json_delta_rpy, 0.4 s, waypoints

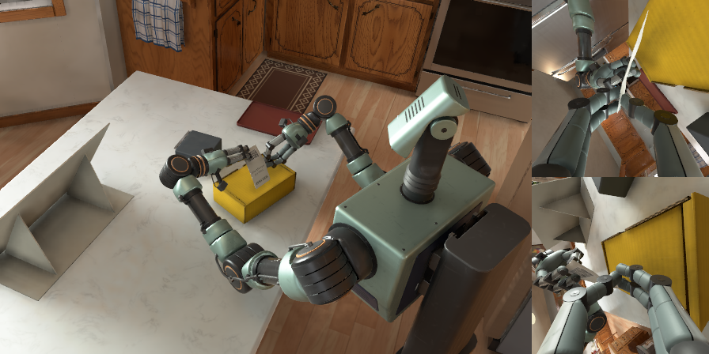R 577 -82 1038, 16 81 -56, -11 -55 -83, 0, tips 0 -6 144, 12 2 146, -12 3 145. L 591 -9 1090, -6 -97 -23, 59 15 -79, 0, tips 0 7 144, 12 -4 146, -12 -6 146. Base. Camera -290 760 2073, 53 -52 -67, -67 -74 4

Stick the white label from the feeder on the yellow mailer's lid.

{"right": {"position": {"x": -33.6, "y": 26.0, "z": 21.1}, "rotation": {"roll": 0.1, "pitch": 0.1, "yaw": 0.1}, "thumb": {"thumb_x": 0.0, "thumb_y": 0.3, "thumb_z": -0.2}, "index": {"index_x": 0.0, "index_y": 0.7, "index_z": 0.3}, "middle": {"middle_x": 0.0, "middle_y": -0.1, "middle_z": 0.3}}, "left": {"position": {"x": 5.2, "y": -1.5, "z": -11.3}, "rotation": {"roll": -1.9, "pitch": 13.4, "yaw": -1.2}, "thumb": {"thumb_x": 0.0, "thumb_y": -14.4, "thumb_z": -7.6}, "index": {"index_x": 0.0, "index_y": 12.0, "index_z": -5.9}, "middle": {"middle_x": 0.0, "middle_y": 11.6, "middle_z": -5.7}}, "base": {"forward": 0.2, "left": -0.3, "turn_left": 0.0}}
